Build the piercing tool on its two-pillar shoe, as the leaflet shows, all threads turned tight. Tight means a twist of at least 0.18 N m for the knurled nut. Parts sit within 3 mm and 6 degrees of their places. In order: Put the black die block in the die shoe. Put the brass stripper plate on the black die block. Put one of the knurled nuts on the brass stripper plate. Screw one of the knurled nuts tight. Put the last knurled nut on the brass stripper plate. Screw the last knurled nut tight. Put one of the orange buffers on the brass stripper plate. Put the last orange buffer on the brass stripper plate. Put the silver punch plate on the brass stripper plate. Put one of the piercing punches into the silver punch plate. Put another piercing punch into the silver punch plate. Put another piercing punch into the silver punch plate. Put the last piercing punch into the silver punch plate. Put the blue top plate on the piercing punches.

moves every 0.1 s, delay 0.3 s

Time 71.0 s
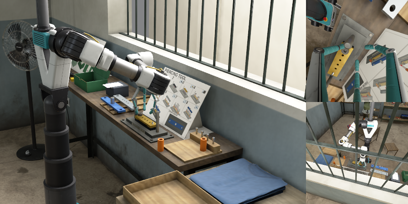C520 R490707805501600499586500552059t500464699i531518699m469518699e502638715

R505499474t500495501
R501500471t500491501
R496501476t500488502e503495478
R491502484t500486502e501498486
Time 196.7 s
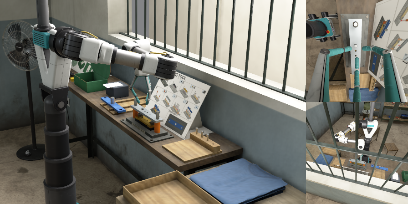C520 R491685785506600500600494501040t500474700i523513699m477513700e510614694

R547489458507500489500
R546493458506500486500
R547496458505500485500
R547500458504500485500
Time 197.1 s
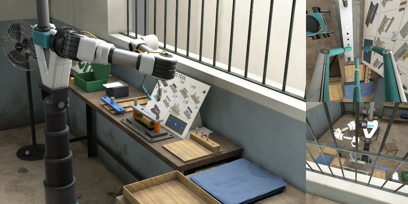C520 R507677772515599509599485500040t500474700i523513699m477513700e506609672

R547503458503501485500
R547506459500501487500
R547508459498501490500
R549511461496501497500
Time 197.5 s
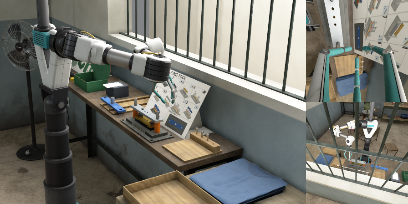C520 R525677758530594514595469499040t500474700i523513700m477513700e497606655

R550513461493501505500
R549515464492501513500
R547515467492500518500e509496512
R543518470493500521500
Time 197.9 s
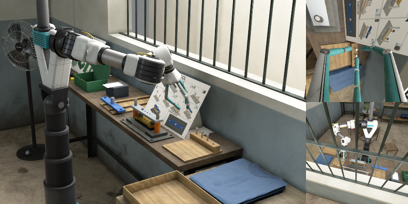C520 R542680744539591512592461499040t500474700i523513699m477513700e492605647

R541520472494500522500
R535526475496500519500
R529532480497500515500
R518533486498500510500
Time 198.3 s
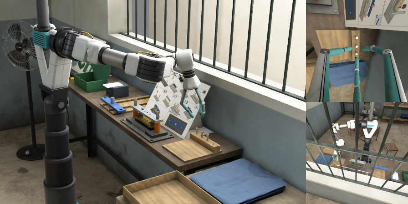C520 R557687731519598503598481501040t500474700i523513699m477513700e496604653

R508529492
R502519497
R498509499
hold
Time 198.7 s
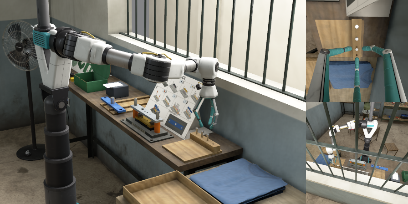C520 R566698725500600500600500502040t500474700i523513699m477513700e501608661

hold
hold
hold
hold
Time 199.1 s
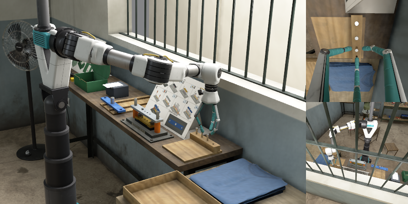C520 R566702724500600500600500502040t500474700i523513700m477513700e501609661

R499504500t500504500i497498500m504498500
R499509500t500505500i496497500m505497500
R499513500501501500500t500505500i496497500
R499512500t500501500i498499500
R498507500t500506498i493496498m507496498
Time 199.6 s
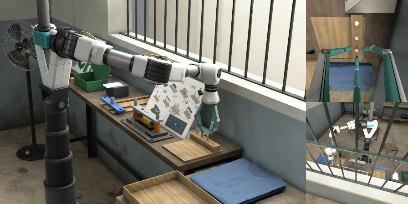C520 R566703724500600499600500502033t500477700i520512699m480511700e501609661

Rt500502500i498499500m502499500
Rt500503499i496498499m504498499
Rt500498501i502501501m498501501
hold
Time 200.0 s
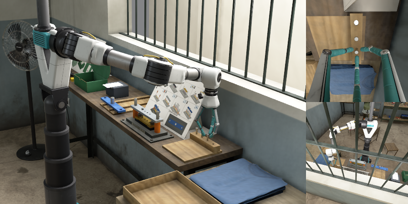C520 R566707724500600500600500501021t500482698i515508698m486508699e501610662

hold
Rt500504500i496498500m504498500
Ri496498500
Rt500505500i496498500m504498500
Rt500504500i496498500m504498500
Rt500504500i496498500m504498500
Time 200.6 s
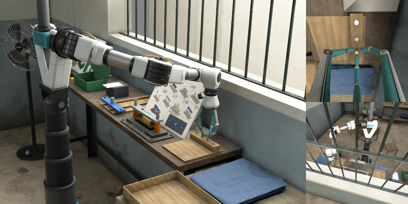C520 R566707724500600500600500501018t500484699i513507699m487507699e501610662

Rt500504500i496498500m504498500
Rt500502499i497498499m503498499
Rt500506497i491495496m509495496
Rt500511495i486492493m514491493
Ri485492493m515491493
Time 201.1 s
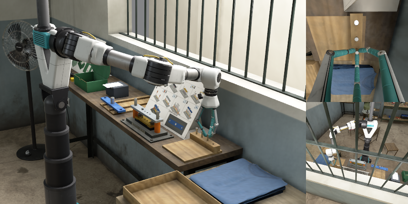C520 R566707724500600500600500501010t500488700i510506700m490506700e501610662

Rm514492494
Ri487491494
hold
hold
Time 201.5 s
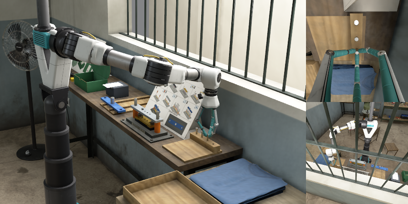C520 R566707724500600500600500501008t500489698i509506699m492505699e501610662

R499494500
R499486500
R499477500
R498471500
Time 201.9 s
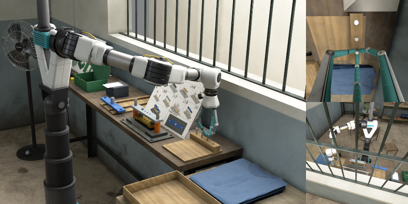C520 R566707724500600500600500501008t500489698i509505699m492505699e501610662

R495466503
R489461507
R479457515
R469456523e500487497
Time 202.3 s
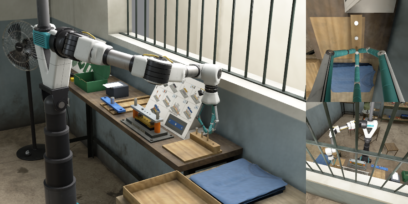C520 R566700724500600500600500501008t500489698i509505699m492505699e500608660

R460458530
R455461534
R451466536
R449470537
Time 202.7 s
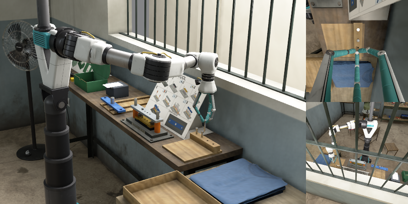C520 R559686729500600501600499501008t500489698i509505699m492505699e500604658

R448473539
R448476540
R447479540e509495518
R446483540
